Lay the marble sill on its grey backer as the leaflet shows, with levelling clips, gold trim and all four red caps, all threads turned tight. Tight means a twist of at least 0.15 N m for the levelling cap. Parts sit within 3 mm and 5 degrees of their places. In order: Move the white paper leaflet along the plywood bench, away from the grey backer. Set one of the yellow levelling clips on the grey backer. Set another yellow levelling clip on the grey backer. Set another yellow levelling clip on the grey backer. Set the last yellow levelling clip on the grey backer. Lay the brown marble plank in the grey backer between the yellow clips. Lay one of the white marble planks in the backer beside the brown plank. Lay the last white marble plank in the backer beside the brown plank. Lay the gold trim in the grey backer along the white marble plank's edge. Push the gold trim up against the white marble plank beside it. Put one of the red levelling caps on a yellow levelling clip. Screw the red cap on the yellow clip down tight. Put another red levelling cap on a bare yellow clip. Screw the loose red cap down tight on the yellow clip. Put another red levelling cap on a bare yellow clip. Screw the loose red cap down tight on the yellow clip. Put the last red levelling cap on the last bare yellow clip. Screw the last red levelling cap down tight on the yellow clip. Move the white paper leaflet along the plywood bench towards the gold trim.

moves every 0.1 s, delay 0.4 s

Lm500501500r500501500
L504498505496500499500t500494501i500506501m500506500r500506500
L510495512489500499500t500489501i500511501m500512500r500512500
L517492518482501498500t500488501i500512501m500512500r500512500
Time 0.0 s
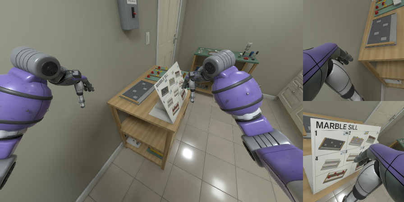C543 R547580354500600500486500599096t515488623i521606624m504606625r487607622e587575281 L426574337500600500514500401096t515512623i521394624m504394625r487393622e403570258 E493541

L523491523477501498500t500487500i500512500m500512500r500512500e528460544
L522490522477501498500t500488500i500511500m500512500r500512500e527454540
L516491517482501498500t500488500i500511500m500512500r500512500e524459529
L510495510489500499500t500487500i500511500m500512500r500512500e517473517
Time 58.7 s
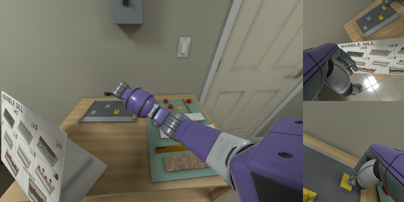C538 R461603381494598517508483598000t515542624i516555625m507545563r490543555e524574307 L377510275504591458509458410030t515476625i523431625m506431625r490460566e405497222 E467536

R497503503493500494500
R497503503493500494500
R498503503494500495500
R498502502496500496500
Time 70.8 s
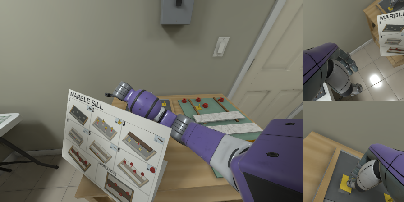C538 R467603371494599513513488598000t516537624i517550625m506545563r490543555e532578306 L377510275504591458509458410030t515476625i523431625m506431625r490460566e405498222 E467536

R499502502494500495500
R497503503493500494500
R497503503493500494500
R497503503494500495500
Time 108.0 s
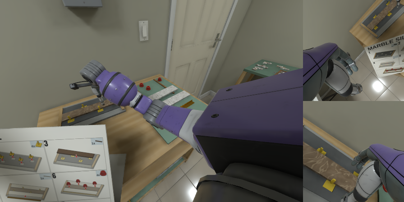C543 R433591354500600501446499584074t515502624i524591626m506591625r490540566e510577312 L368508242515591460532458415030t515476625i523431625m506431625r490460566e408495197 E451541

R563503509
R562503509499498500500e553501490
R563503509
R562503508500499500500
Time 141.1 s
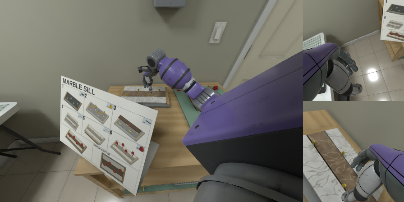C543 R494591377506599490455512589060t515509625i524584625m506584625r490540566e560568321 L368508242515591460532458415030t515476625i523431625m506431625r490460566e408495198 E451541

R494493447501471504500e512506488
R495494457500476503500
R497496468500483503500
R498498483500491502500
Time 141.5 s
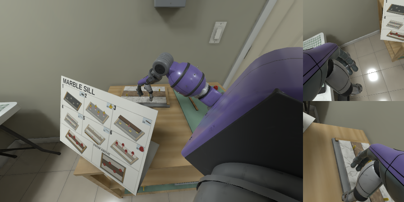C543 R492589356505600497424506565060t515509625i524584625m506584625r490540566e572569315 L368508242515591460532458415030t515476625i523431625m506431625r490460566e408495198 E451541

hold
R500499500499499500500
hold
hold
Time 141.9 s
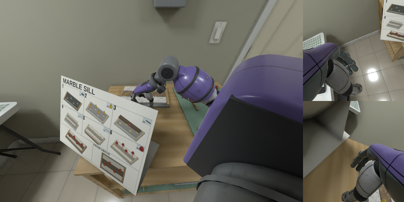C543 R490586335501600500405501532060t515509625i524584625m506584625r490540566e577571311 L368508242515591460532458415030t515476625i523431625m506431625r490460566e408495198 E451541

hold
B496497500
B490490500
R501500500 B483483500
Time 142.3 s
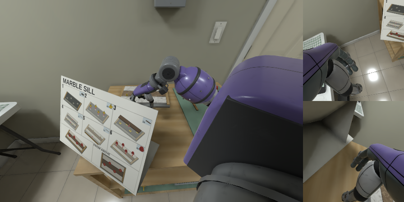C543 R490585333500600500404500526060t515509625i524584625m506584625r490540566e577571311 L368508242515591460532458415030t515476625i523431625m506431625r490460566e408495198 E451541

B477477501
B472473501
B469469501
B466466501
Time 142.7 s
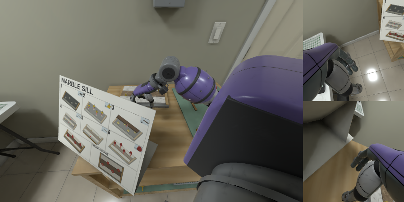C543 R490585333501600500404501526060t515509625i524584625m506584625r490540566e578571311 L368508242515591460532458415030t515476625i523431625m506431625r490460566e409495198 E451541

B466466502
B466466502
B468469501
B472473501
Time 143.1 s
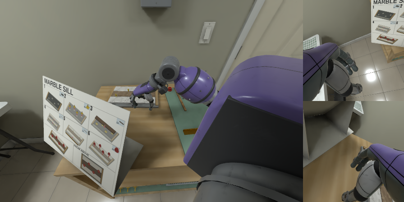C543 R490585333500600500404500526060t515509625i524584625m506584625r490540566e575571311 L368508242515591460532458415030t515476625i523431625m506431625r490460566e406495198 E451541

B477477501
B483483501
B490490500
hold
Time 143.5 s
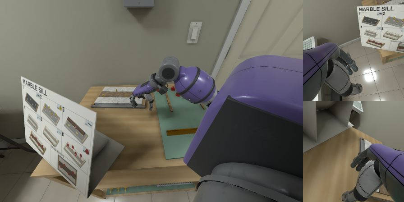C543 R490585333500600500404500526060t515509625i524584625m506584625r490540566e574571311 L368507242515591460532458415030t515476625i523431625m506431625r490460566e406495197 E451541

hold
B500500500
R500497500e503493501 L500497500
R501489500e507480503 L503488499e503489500
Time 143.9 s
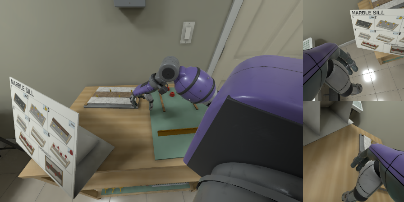C543 R490585333500600500404500526060t515509625i524584625m506584625r490540566e576571311 L368508242515591460532458415030t515476625i523431625m506431625r490460566e407495197 E451541

R500480500501500501500e509468503 L502479499501500501500e505480500
R499475501e508464504 L500474499e508474505
R500472500e507462504 L500471500e511471510
R501474500e506464503 L501473500e511472510
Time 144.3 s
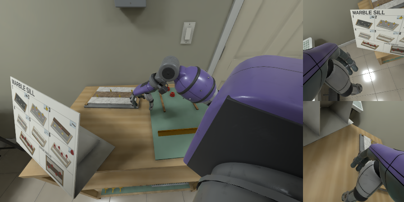C543 R490585333500600500404500526060t515509625i524584625m506584625r490540566e577571311 L368507242515591460532458415030t515476625i523431625m506431625r490460566e408495198 E451541

R500478500e505468500 L501478500e509476507
R500481500e505469500 L499481500e510476509
R500483500e506468499 L498484501e511477511
Re505473498 L498493503499500500500e508484509
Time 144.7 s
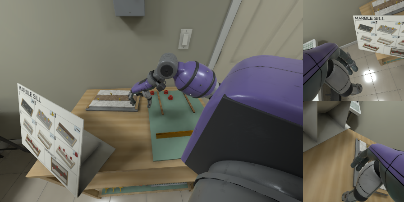C543 R487583335499600501404499526060t515509625i524584625m506584625r490540566e578565315 L366505243514591462532459415030t515476625i523431625m506431625r490460566e410494202 E451541

R500500500499500499500 L498502503e503494506
Re501494501 L498504501e501501502
Le499502502
Le501497500
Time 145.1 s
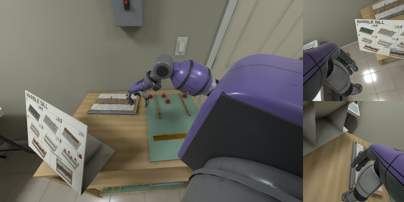C543 R484586338499600501404499526060t515509625i524584625m506584625r490540566e577561318 L363508246515591461532459415030t515476625i523431625m506431625r490460566e411494209 E451541

Re500501498 L501499500500500500500e500499501
hold
L500500500
R506503500500497500500t500504500i500495500m500496500
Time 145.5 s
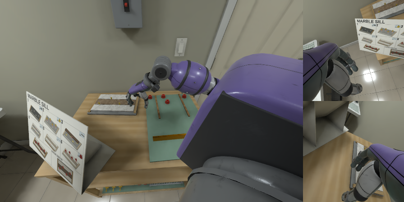C543 R484587338501600500404501526060t515509625i524584625m506584625r490540566e578558318 L362510247515591461532458415030t515476625i523431625m506431625r490460566e411493211 E451541

R520500503500489500500t500510500i500490500m500490500
R533501505500480500500t500511500i500488500m500488500
R539505505500473500500t500511500i500488500m500488500
R540510502500470500500t500510500i500488500m500488500
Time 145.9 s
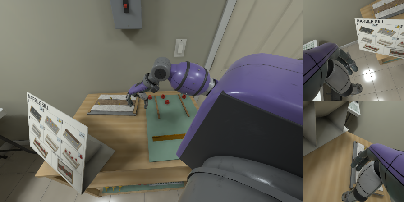C543 R484588338500600500403500526060t515509625i524584625m506584625r490540566e577559318 L361511247515591460532458415030t515476625i523431625m506431625r490460566e411495211 E451541

R534513498500469500500t500510500i500496500m500495500
R528518493500467500500t500504500i500495500m500495500
R520522489500468499500t500504500
R515526486500468499500t500503499
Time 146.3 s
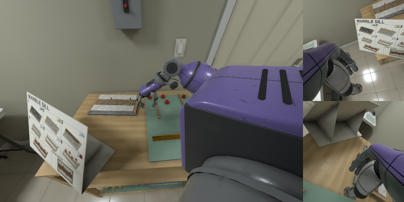C543 R497590340500600500400500495034t515521625i524570625m506570625r490540566e584560313 L362510247515591461532458415030t515476625i523431625m506431625r490460566e410495210 E451541

R511528483500467500500t500501500
R510528481500467500500t500501500
R515526482500468499500
R522523485500469500500
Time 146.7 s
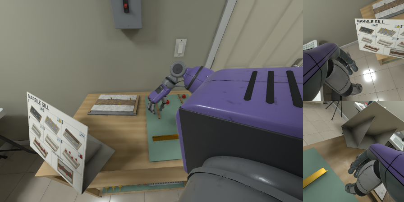C543 R508597337500600500411500455022t515527625i524564625m506564625r490540566e586563309 L362510247515591461532458415030t515476625i523431625m506431625r490460566e410495210 E451541

R531520486500468500500 L500500500
R539516488500468500500
R545512491500469500500e514481497
R547509493500471499500e518472497
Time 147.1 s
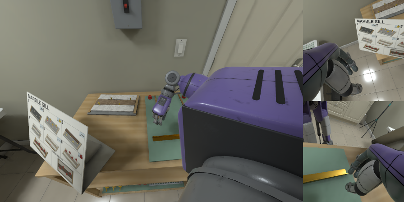C543 R514609330500600500442500419019t515529625i524563625m506564625r490540566e584563311 L362510247515591461532458415030t515476625i523431625m506431625r490460566e410495210 E451541

R544505495500475499500e516474496
R534502497500483499500e512482495
R517500499500492500500e506491497
R505500500
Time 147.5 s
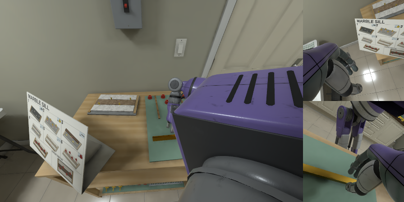C543 R532616325499600500491500400019t516530625i524563625m506564625r490540566e588560309 L362510247515591461532458415030t515476625i523431625m506431625r490460566e410495210 E451541

hold
R500500500500500499500
hold
hold
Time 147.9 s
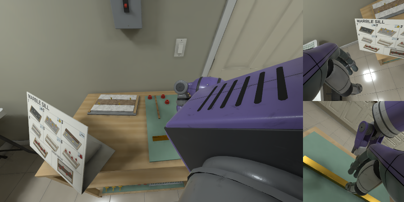C543 R544617324499600500512500401019t516530625i524563625m506564625r490540566e593552307 L362510247515591461532458415030t515476625i523431625m506431625r490460566e410495210 E451541

R492509500501500500500
R486517500
R487520501
R491519501
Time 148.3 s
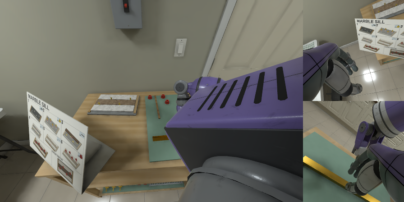C543 R544617324500600500512500401019t516530625i524563625m506564625r490540566e593552307 L362510247515591461532458415030t515476625i523431625m506431625r490460566e410495210 E451541

R495518500
R498515500
R500509500
hold
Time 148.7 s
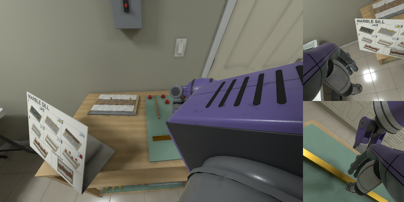C543 R540624324500600500512500401019t516530625i524563625m506564625r490540566e590549312 L362510247515591461532458415030t515476625i523431625m506431625r490460566e411495210 E451541

hold
hold
Rt499505500i500495500m500495500
hold
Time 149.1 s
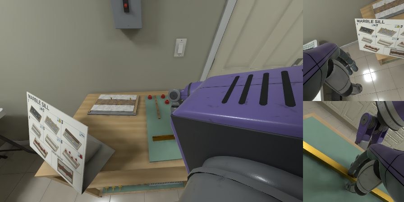C543 R539630324500600500512500401019t516530625i524563625m506564625r490540566e587551314 L362510247515591461532458415030t515476625i523431625m506431625r490460566e410495210 E451541

Rt500506500i500495500m500495500
Rt500505500i500495500m500495500
Rt500505500i500495500m500495500
Rt500505500i500495500m500495500
Rt500505500i500495500m500495500
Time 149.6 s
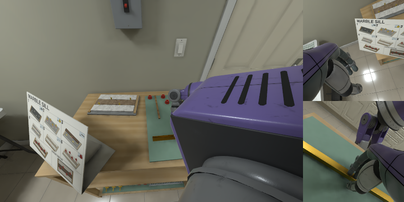C543 R539629324500600500512500401010t515534625i524559625m506559625r490540566e587551314 L362510247515591461532458415030t515476625i523431625m506431625r490460566e410495210 E451541

Rt500504498i499498499m500498499
Rt501512495i498495497m500496497r500500498
Rt502519492i498492496m499493495r500500497
R500498500t502520492m499492495
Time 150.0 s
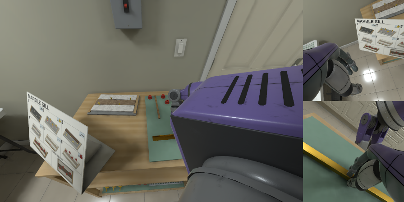C543 R539629324500600500512500401001t515538625i524554626m506554626r490540566e587551314 L362510247515591461532458415030t515476625i523431625m506431625r490460566e410495210 E451541

R499494500i498491497r500500497
R499488500r500500497
R500481500
R500476499i498491496r500500497
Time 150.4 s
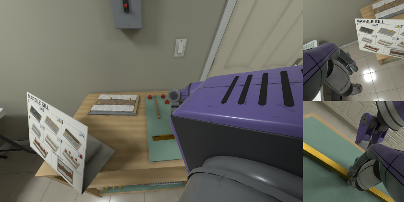C543 R539629324500600500512500401000t515540624i524553625m506554625r490540563e588551314 L362510247515591461532458415030t515476625i523431625m506431625r490460566e410495210 E451541

R500474499
R500479500
R501489500r500501498
hold
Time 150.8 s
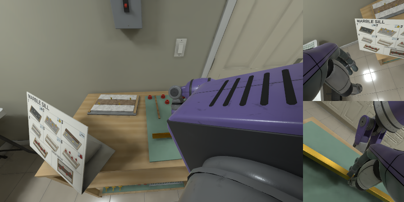C543 R539625324500600501512501401000t515541624i523553625m506554625r490540561e589548314 L362510247515591461532458415030t515476625i523431625m506431625r490460566e410495210 E451541

hold
Rr500501499
hold
Re500505498
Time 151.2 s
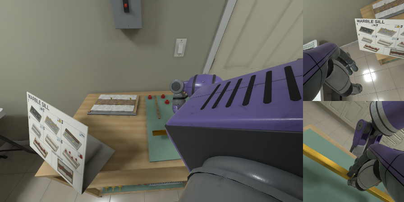C543 R539616324500600501512501401000t515541624i524553625m506554625r490541558e591549311 L362510247515591461532458415030t515476625i523431625m506431625r490460566e410495210 E451541

Re500511496
R496500502500502500500e498516496
R483500510500509500500e489512506
R469500518500515500500e481501518
R461499523500519499500e477501521
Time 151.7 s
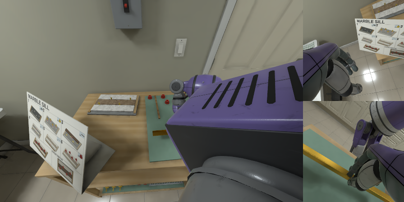C543 R539616324500600500512500401000t515541624i524553625m506554625r490542556e591549311 L362510247515591461532458415030t515476625i523431625m506431625r490460566e410495210 E451541

R460499525501521499500
R455499527501524500500
R449499529501527500500
R447498530501530500500
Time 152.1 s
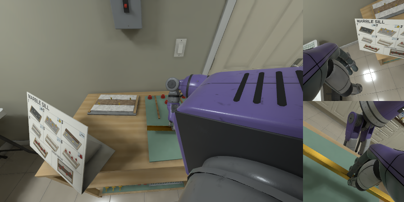C543 R530616329501600500497500400000t515541624i524553625m506554625r490542556e586553314 L361510247515591461532458415030t515476625i523431625m506431625r490460566e410495210 E451541

R449497530501533500500
R454497527501534500500
R460497523501534500500
R466496520500534500500e487511498
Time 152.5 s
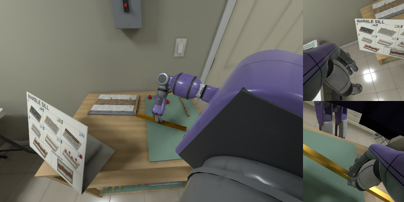C543 R510616340502600500461501408000t515541624i524553625m506554625r490542556e573563319 L362510247515591461532458415030t515476625i523431625m506431625r490460566e410494210 E451541

R472496517500534500500
R476495514501534500500
R479495512501534500500
R480496510500533500500
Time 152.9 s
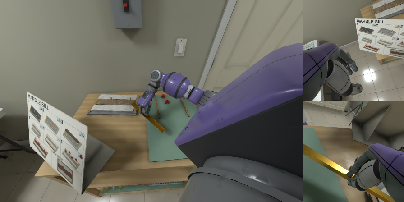C543 R493615349503600499426502433000t515541624i524553625m506554625r490542556e561569321 L362510247515591461532458415030t515476625i523431625m506431625r490460566e411494210 E451541

R479497508500533500500
R476498507500533500500
R473498506500533500500
R471498505500533501500
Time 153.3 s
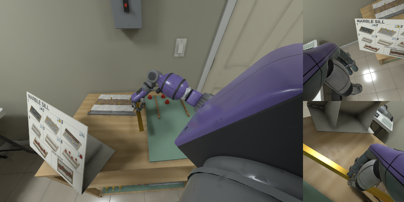C543 R481613355503600497403503477000t515541624i524553625m506554625r490542556e559572320 L362510247515591461532458415030t515476625i523431625m506431625r490460566e411495210 E451541

R470499504500533501500
R468500504500534500500
R466500503500533500500
R464500502500534500500
